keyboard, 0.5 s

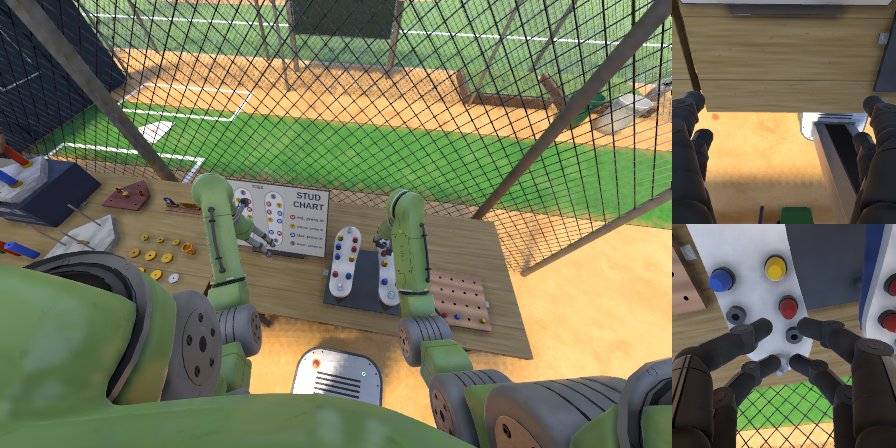R 186 690 388, 5 99 14, -94 0 33, 19, tips 19 -16 144, 18 19 145, -18 12 146, -18 -11 146. L -281 631 348, 0 100 0, 98 0 -18, 126, tips 18 74 147, 18 -74 147, -18 -74 147, -18 74 147. Base. Camera 917, 0 83 56, 100 0 0

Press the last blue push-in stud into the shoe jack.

R> d82 r14 s56 z5 thumb -1 -2 1 middle 0 2 0 ring 0 -2 0
